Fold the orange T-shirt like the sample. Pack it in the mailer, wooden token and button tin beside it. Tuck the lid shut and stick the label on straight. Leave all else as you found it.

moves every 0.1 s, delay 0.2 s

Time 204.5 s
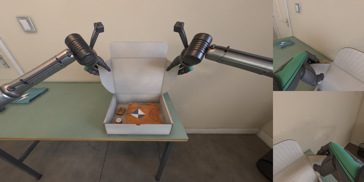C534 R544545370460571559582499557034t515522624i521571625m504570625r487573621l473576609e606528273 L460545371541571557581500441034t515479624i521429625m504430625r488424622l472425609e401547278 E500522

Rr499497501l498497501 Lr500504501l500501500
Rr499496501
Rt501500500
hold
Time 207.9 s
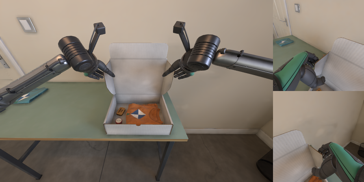C534 R537546356455571555577500564047t515516624i521580625m504576625r488578621l472580609e610528269 L467546357546571554576500435046t515484624i521420625m504425625r487422621l473420609e398549276 E500522

R494500500500495500500i500495500m500499500 L505500499500505500500i500506500m500498500
R495500500500496500500i500494500m500502500 L504500500500504500500m500497500
Rm500503500 L503500500i500507499
Le499497500
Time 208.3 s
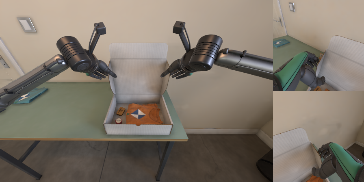C534 R535546356452571552573500568045t515516624i521579626m504574625r488578621l472580609e611528268 L469546357549571551572500431046t515484624i521421626m504424625r487422621l473420609e397549275 E500522

hold
Ri501495499
hold
Li501505500
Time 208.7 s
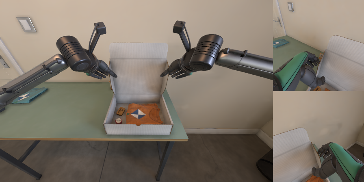C534 R535545355452571552573500568046t515516624i521577625m504577625r488578621l472580609e611528268 L469546356549571551572500430046t515484624i521423625m504423625r487422621l473420609e397548275 E500522

R497500500e498496501 L502500500
R495500499i501497500 L503500499
R494500497 L503501496500501500500
R495502494500498500500 L502502493500502500500
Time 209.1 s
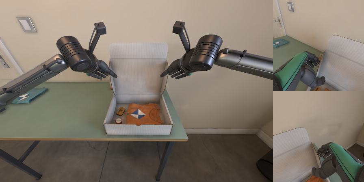C534 R534546355452571551573500568046t515516624i521577625m504577625r488578621l472580609e610528269 L470546357549571551572500430046t515484624i521423626m504423625r487422621l473420609e397548275 E500522

R497503490500497500500i500497500 L501503490500503500500
R498505486500496500500 L501505487500504500500
R499506484500496500500 L501507484500504499500i500505499
R499508483500495500500i500496500 L500508483500505499500
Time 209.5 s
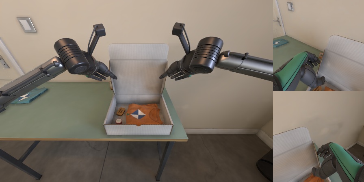C534 R533547351450571550571500571046t515516624i521578626m504577625r488578621l472580609e612529267 L470547352551571549569501428046t515484624i521423626m504423625r487422621l473420609e395549273 E500522

R499509483500495500500 L499509482499505500500
R499510483500495500500 L499509483499505500500
R500510483499495500500i500495499 L499510483500504500500
R501510483499496500500 L499510484500504500500
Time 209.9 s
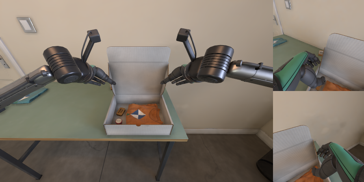C534 R533550345448571548567499574046t515516624i521578626m504577625r488578621l472580609e616531262 L469551346554571546565500424045t515484624i521424625m504423625r487422621l473420609e391550268 E500522

R500509486500496500500 L499509486500504500500
R500508490500497500500i499500500 L499507490500503500500i500499500
R501505495i500503500 L499504495i500496501
hold
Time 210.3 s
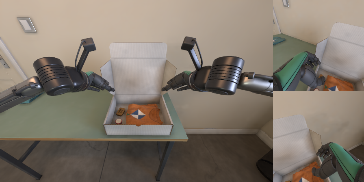C534 R533554339445571545563500578044t515516624i521574625m504577625r488578621l472580609e619533258 L469554340556571544561500421044t515484624i521427625m504423625r487422621l473420609e387551263 E500522

Ri500503500 L500500500
hold
R500499500500499500500t500503500i500498500m500498500r499497500l500497500 L500500499500501500500t500498501i500502500m500503500r500503500l500503500
R502498499502497498500i500499500m500499500 L498498499501504502500t500497500m500501500
R505496499503494496500t500508499i500497500m500499500r500498500 L495496500503506504500t500493499i500505499m500502499
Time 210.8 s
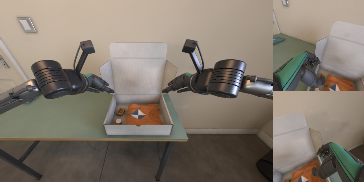C534 R533555339445571544562500578045t515517624i521577625m504577625r488577621l472580609e619533257 L469555340556571543561500421045t515484624i521424626m504423625r487423621l473421609e386551262 E500522

R506496499504492495500t499500500i500501500 L494495499504508505500t500499500i500502500m500501500
R506495500504491495500t500504500i500498500m500499500 L494495499504509505500t500496500i500503500m500502500
R506495500504491495500t500498501i500499501 L494495499504509505500t500502501i500498501m500501501
R506495500504490495500t500503500i500499500 L493495500505510505500i500498500
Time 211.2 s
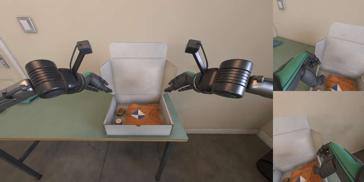C534 R535554338445572542555493583040t515521624i521575625m504576625r488575621l472577609e621533253 L468554339556572541553507416038t515480624i521427625m504425625r487425621l473423609e383550258 E500522

R507495500505490494500t500498500 L494495500505510505500i500498500
R507495499505490494500 L493495500505510505500
R507494499505489494500 L493494499505511506500
R507494500505489494500 L493494500506511506500
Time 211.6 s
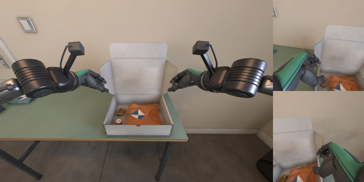C534 R538551338445574539540482590039t515520624i521574625m504575625r488575621l472577609e624534248 L465551339556574538538517409040t515481625i521426626m504426626r487425621l473423609e380548253 E500522

R507494500506488493500 L493494500506512506500
R507495500505488493500 L493495500506512507500
R507494500505488493500 L493494500506512507500
R507494500506488493500 L493494500506512507500
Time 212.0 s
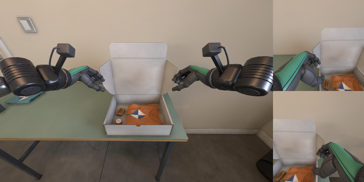C534 R541550338446576536525473593040t515520624i521574625m504575625r488575621l472577609e626534242 L462550339555576535523526406040t515481625i521426626m504426626r487425621l473423609e377545247 E500522

R507494500506487493500 L493494500506513507500
R507495500506487493500 L493494500506513507500
R506494500506487492500 L494494500506513507500
R506494500506487492500 L493494501506513507500
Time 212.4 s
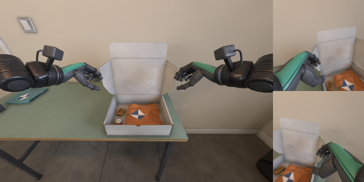C534 R544547338448579532502463593040t515520624i521574625m504575625r488575621l472577609e627535239 L459547339552579531500537407040t515481625i521426626m504426626r487425621l473423609e376543243 E500522

R507494500507487493500 L493494501507513507500
R507494500508487493500 L493494500509513507500
R507494500509486493500 L494494500510513507500
R506494500509486493500 L493494501509513507500
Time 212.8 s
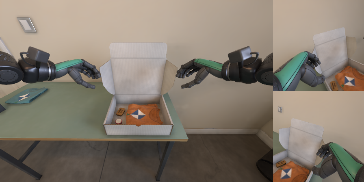C534 R546545338450581531484456588040t515520624i521574625m504575625r488575621l472577609e627535237 L456545339550581530481544412040t515481625i521426626m504426626r487425621l473423609e375542241 E500522

R507494501509487492500 L493494501509514506500
R507494501509487492500 L493493501510514506500
R507494501509486493500 L493493502510514507500e501499503
R507494501510486493500 L493494502509514507500
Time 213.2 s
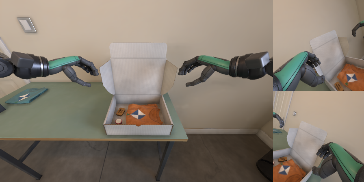C534 R549543338453582532463448577040t515520624i521574625m504575625r488575621l472577609e627535236 L454543339548582531461552424040t515481625i521426626m504426626r487425621l473423609e375542241 E500522

R507493502510486493500 L493493502510514507500
R506494502509486492500 L493494502510513507500
R506494502509486492500 L494494502510513507500
R506494502510486493500 L494494503509514507500
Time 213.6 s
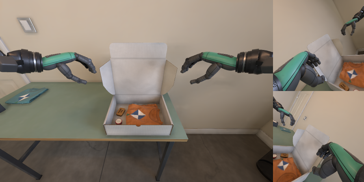C534 R552540339455582534444444560040t515520624i521574625m504575625r488575621l472577609e627535238 L450540340546582534442557441040t515481625i521426626m504426626r487425621l473423609e375543243 E500522

R505494502510486493500e498496510 L495495503509514507500
R505495503509486493500 L495496503510514507500
R505495503509486492500 L495496503510514507500
R504497503509486492500 L496495503509513507500e507501515
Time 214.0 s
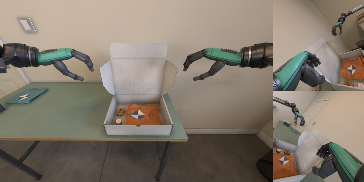C534 R554537340456582537428444540040t515520624i521574625m504575625r488575621l472577609e626534242 L448538341545582536427556462040t515481625i521426626m504426626r487425621l473423609e377546248 E500522

R503497503509487493500 L497496503509513507500e507500515
R503498503509487493500 L498497503509513507500
R502498503509487493500 L499499503509513507500
R501498504508487493500 L499498504509513507500
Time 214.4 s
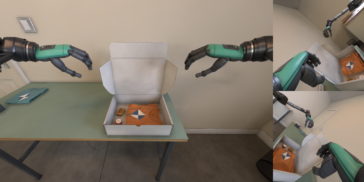C534 R556536342457582539416448517040t515520624i521574625m504575625r488575621l472577609e624534247 L446536343543581538416552484040t515481625i521426626m504426626r487425621l473423609e381546255 E500522

R500499504508487493500 L500499504509513507500
R500500504509488493500 L500500504509513507500
R500500505509488493500 L501500505509512506500
R499500506508488493500 L501500505509512506500
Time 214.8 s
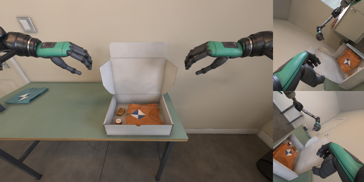C534 R557535343458581542410456495040t515520624i521574625m504575625r488575621l472577609e621533253 L446536344543581541410544507040t515481625i521426626m504426626r487425621l473423609e385547261 E500522

R498500506508488493500 L501500506508512507500
R498500507508489494500 L501500507508511507500
R499500507508489494500 L502499508508511506500
R499500507508489494500 L502500508508511506500
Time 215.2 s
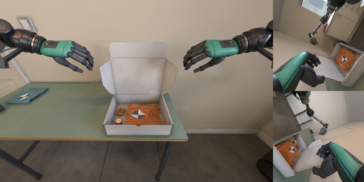C534 R556536346458579544409467474040t515520624i521574625m504575625r488575621l472577609e618532259 L446536347543579543410533528040t515481625i521426626m504426626r487425621l473423609e390546268 E500522

R498499508508489494500e489493514 L503500507508511506500
R497500509507490494500 L502500507508510506500
R497500508507490494500 L502499508507510505500
R497500508507490494500 L502500508507510505500
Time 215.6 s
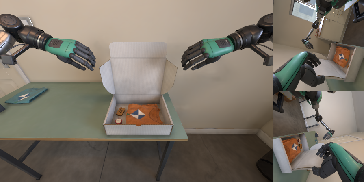C534 R555536349458578547413478457040t515520624i521574625m504575625r488575621l472577609e613530266 L447536350543578546413521545040t515481625i521426626m504426626r487425621l473423609e395544274 E500522

R497499508507491495500 L504500508507509505500
R497500508506491495500 L504500508507509505500
R497500507506492495500 L503500508506509505500
R497500507506492495500 L503499507506508505500
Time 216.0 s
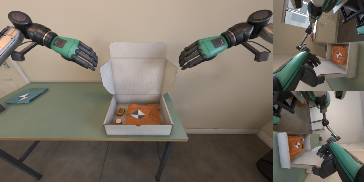C534 R554536353457576548418490444040t515520624i521574625m504575625r488575621l472577609e608529271 L449536354544576548419510558040t515481625i521426626m504426626r487425621l473423609e400541279 E500522

R497500507506492495500 L503500507506507505500
R497500506505493496500 L503500506505507504500
R498500504503496497500 L502500504503505502500
L501499501
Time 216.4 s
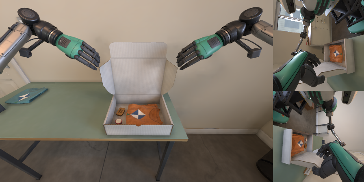C534 R553536356456575550425500434040t515520624i521574625m504575625r488575621l472577609e603527276 L450536357544575549426500568040t515481625i521426626m504426626r487425621l473423609e405538282 E500522

R500499500
hold
R499500500t500502500i500498500m500498500r500497500l500496500 L500500500t500496500i500504500m500503500r500503500l500504500
R498503502t500505500i500493500m500492500r500495500l500494500 L502504502t500494500i500506500m500506500r500505500l500506500
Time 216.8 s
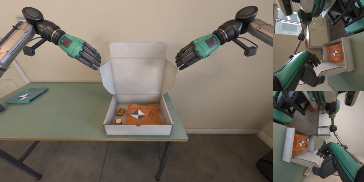C534 R553536357457575550427503432040t515520624i521574625m504575625r488575621l472577609e602527276 L450536358545575549428498570040t515481625i521426626m504426626r487425621l473423609e406537283 E500522

R495508504i500491500m500491500l500494500 L505508504i500506500l500506500
R494511506t500504500i500496500m500496500r500495500l501494500 L508511506t500495500i500506500m500506500r500505500l500505500
R493512507t500504500i500497500m500497500r500495500 L509512507t500498499i500502499m500501499r500505500l500504500
R492513508 L509512508t500493498i500504499m500502499e504501502
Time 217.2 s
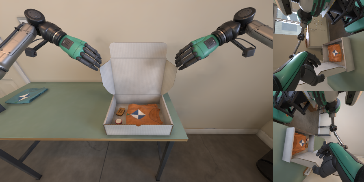C534 R551539358457575550427503432028t515524624i521567625m504567625r488570621l472571609e601528277 L452539359545575549428498570028t515475625i521432626m504432626r487430621l473430609e407538284 E500522

R491513508t500501500i500500501m500500501 L508512508t500499500i500502500m500501500r500502500
R492513508t500505499i500497500m500499500 L508512508t500495499i500504500m500503500
R493512508t500501500i501500500e494502504 L508513507t500491498i499505499m500503499
R494511507t500506499i500497499m500498499e494500505 L507512507t500501500i500499500m500501500
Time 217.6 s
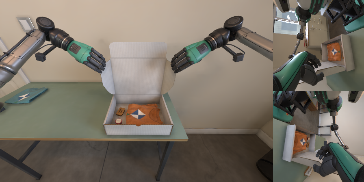C534 R548544361457575550427503432025t515527624i521567626m504566625r488566621l473568609e599530279 L455543362545575549428498570021t515471624i521435625m504434625r487434621l472432609e409539285 E500522

R495508506t500499500i500501500m500499500 L505509506
R497505503 L503505503m500499501
R498502501t500498501 Lt500503501
hold
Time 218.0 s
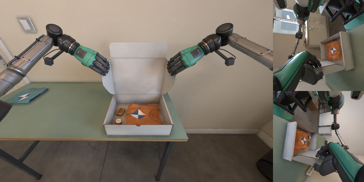C534 R546548364457575550427503432020t515530624i521565625m504565625r488566621l473568609e597530281 L458548365545575549428498570020t515470624i521436625m504435625r487434621l472432609e412540286 E500522

hold
Rt500502500i500498500m500498500r500498500l500498500 Lt500498500i500502500m500503500r500502500l500502500
Rt500506500i500495500m500495500r500495500l500496500 Lt500495500i500504500m500505500r500505500l500505500
Rl500496500 Li500504500m500505500
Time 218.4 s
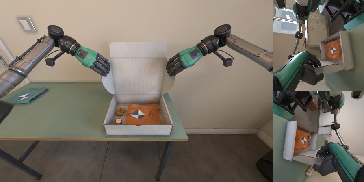C534 R545548364457575550427503432021t515529625i521565625m504565625r488566621l473568609e597530281 L458548365545575549428498570021t515472624i521435625m504435625r487435621l472433609e412540286 E500522

Rt500505500i500495500m500495500r500495500l500496500 Lt500496500i500505500m500505500r500505500l500505500
Rt500505500i500495500m500495500r500495500l500496500 Lt500496500i500505500m500505500r500505500l500504500
Rt500505500i500495500m500495500r500495500l500496500 Lt500496500i500505500m500505500r500505500l500504500
Rt500505500i500495500m500495500r500495500l500496500 Lt500496500i500505500m500506500r500505500l500505500
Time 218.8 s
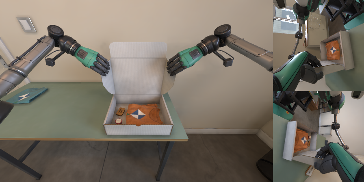C534 R545548364457575550427503432008t515535625i521559625m504558625r488559622l473563609e597530281 L458548365545575549428498570010t515467624i521441625m504442626r487441622l472439609e411540286 E500522

Rt500505500i500495500m500495500r500495500l500496500 Lt500496500i500505500m500506500r500505500l500505500
Rt499500500i500495500m500495500r500495500l500496500 Lt500496500i500505500r500505500l500505500
Rt500504498i500498499m500499499r500495500l500493500 Lt500496500i500504500m500501499l500504500
Rt501510496i500497498m500499498 Lt500495499i499502499m500502499r500506500l500506500
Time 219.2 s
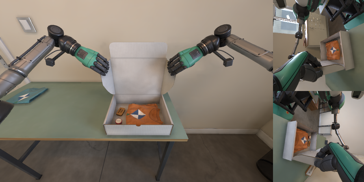C534 R545548364457575550427503432000t515538625i521554626m504553626r488553622l472558609e597530281 L458548365545575549428498570001t515463625i521447626m504448626r487447622l472445609e411540286 E500522

Rt502516494i499496497m500499498r500498499 Lt501490496i499504498m500503498
Ri499495498m500498499r500497499 Lt501486494i499506497m500505498r501503499
Ri499494498m500497499 Lm500504498r501504498l501501500
Lt502485495i500507497m500505498
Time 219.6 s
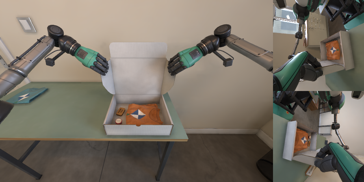C534 R545548364457575550427503432000t515540624i521554625m504554625r487552622l472552609e597530281 L458548365545575549428498570000t515462624i521448625m504448625r487450622l472450609e411540286 E500522

Rr501496498 Lr501503499
Rt501513495
Ll500501500
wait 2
R500499499500502500500 L500500499500497500500
R498499498500505501500 L502500498500494500500
R497499496500509501500 L503500497500491500500
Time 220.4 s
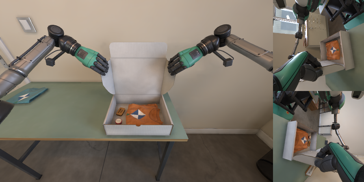C534 R545548364457575550426503433000t515540624i520554625m504553625r487552622l472552609e597530281 L458548365545575549428498569000t515462624i521448625m504449626r488450622l472450610e411540286 E500522

R496499496500511501500 L504500496500489500500
R494499496500514500500 L506500495500486499500
R493500495500516500500 L507500495500484499500
R492499495500517501500 L507500495500483499500
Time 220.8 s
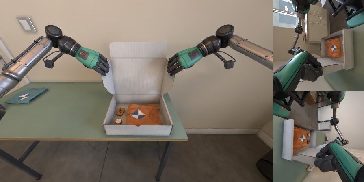C534 R544548363465575556417503444000t515540624i520554625m504553625r487552622l472552609e603532276 L459548364536574556418497557000t515462624i521448625m504449626r488450622l472450610e405544282 E500522

R492499495500517501500e515496485 L508500495499483499500
R492499496500517501500 L508500495499482499500i499505498m501504498r500504498
R492499497501517501500 L508500496500482499500
R492499497501517501500 L508500497500483499500e489499490
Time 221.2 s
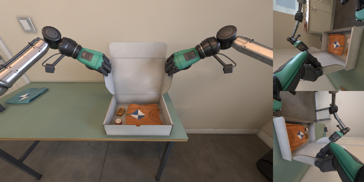C534 R541548362479575563406502466000t515540624i520553625m504553625r487552622l472552609e609530270 L462548363522575563407498536000t515462624i521448625m504449626r488450622l472450610e399547277 E500522

R492499498500518501500 L509500498500483499500e491497492
R491499498500518502500 L509500498500483499500
R491499499500517502500 L509500498500483498500
R491499499500516501500 L508500499500484498500
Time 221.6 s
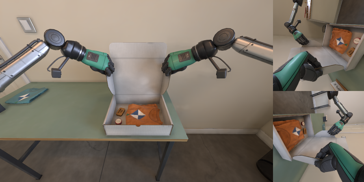C534 R538548361496574567400501493000t515539624i520553625m504553625r487553622l472553609e612528267 L465548362505574567400499509000t515462624i521448625m504449626r487449622l472450610e396546274 E500522

R492499500500515501500i500497498 L508500500500485499500
R492499500500514501500 L507500500500486499500
R493499501500513501500i500497499e497490501 L507500500500487499500
R495499501500510501500r501495497e497491501 L505500500500490499500
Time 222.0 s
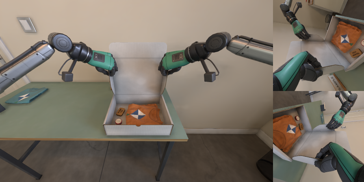C534 R535548361509574567401500514000t515539624i520553624m504553625r487553622l472553609e611525267 L468548362492574567401500488000t515462625i521449625m504449626r487449622l472450610e395545274 E500522

R497499500500507501500l500499500 L503500500500493499500
Li500504499m500503499r501505497l500502499
Rr501495498
Rl500498499
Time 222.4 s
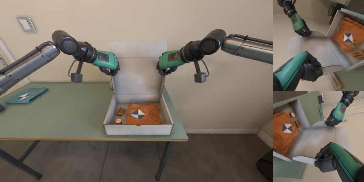C534 R534548361514574566402500521000t515539624i521553625m504553625r487553622l472553610e610522268 L469548362487574566402500480000t515462625i521449625m504449626r487449622l472450610e396544275 E500522

R500499500
hold
R500500498502500501500 L500501498502499499500
R500501495503500501500 L500502495503500499500
R500503492505501500500 L500503492505500499500
R500503490507501500500 L499504491507499500500
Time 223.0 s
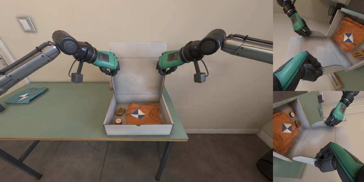C534 R534548361514573567402499521000t515539624i521553625m504553625r488553622l472553609e611523267 L469548361487573567402501480000t515462625i521449625m504449626r487449622l471450610e395545274 E500522

R500505488508501500500 L499505489508499500500
R500506487509500501500t502514496i500498499 L499506487509500499500
R500507486510500501500 L500508485510500499500
R500508485511500500500 L500509485511500499500
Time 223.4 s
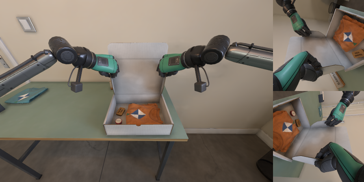C534 R534550356514565575402497521000t515539624i521553625m504553625r488553622l472553609e615525262 L469550357487565575402503481000t515462625i521449625m504449626r487449622l471450610e391547269 E500522

R500509485511500500500t502514495 L500510485511499499500e486504480
R500509485511500500500 L499510486511499499500
R500510486511501500500 L499511486511500499500
R499511487511501500500t502513495 L499512487510500499500
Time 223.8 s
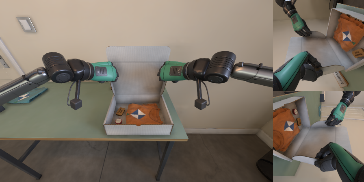C534 R534553351514554583402494520000t515539625i521553625m504554625r488553622l472553609e619530257 L469553352487554583402505481000t515462625i521449625m504449626r487449622l471450610e385549261 E500522

R499510490510500501500 L499511489509500499500
R500508492508500501500r500495497 L500509492508500498500
R500504495 L500505496
R500501498502500500500 Li500503499l502503499
